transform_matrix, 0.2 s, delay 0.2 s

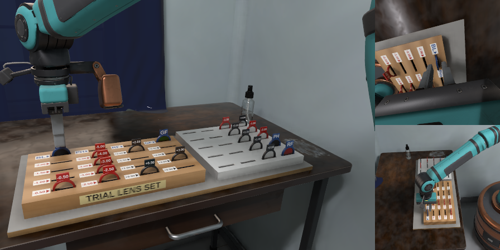R 697 330 81, 0 0 -100, 100 1 0, 22. Camera 68 317 338, 85 -39 -35, -40 -92 4
matrix: -0.011 1.000 -0.003 0.697 1.000 0.011 -0.001 0.330 -0.001 -0.003 -1.000 0.081; gripper: 0.022

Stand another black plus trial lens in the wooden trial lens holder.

matrix: -0.011 1.000 -0.003 0.674 1.000 0.011 -0.001 0.259 0.000 -0.003 -1.000 0.107
